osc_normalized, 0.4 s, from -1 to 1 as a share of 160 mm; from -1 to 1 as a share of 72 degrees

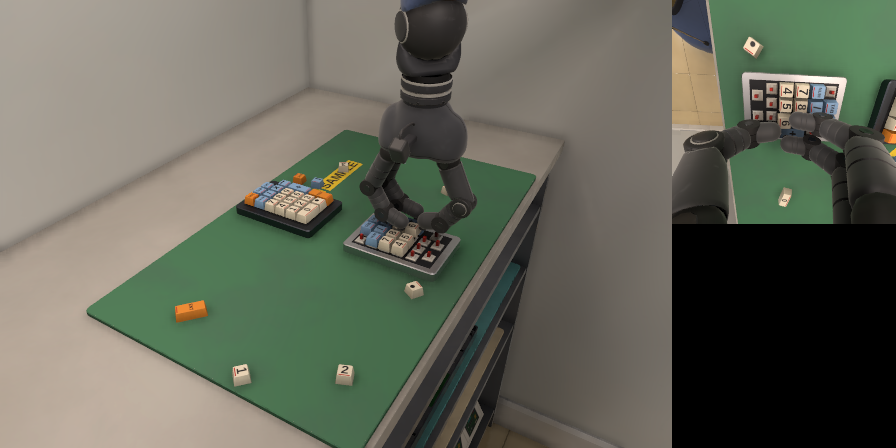R 690 -146 42, 0 0 -100, 88 47 0, 4, tips 0 -15 159, 15 15 162, -15 7 158. Base. Camera 194 257 458, 73 -41 -55, -49 -87 -1

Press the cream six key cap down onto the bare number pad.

[0.000, 0.001, -0.024, 0.000, 0.000, 0.000, 0.97, 0.000, -0.026, 0.015, 0.000, 0.042, 0.020, 0.000, 0.000, 0.000, 0.000, 0.000, 0.000]
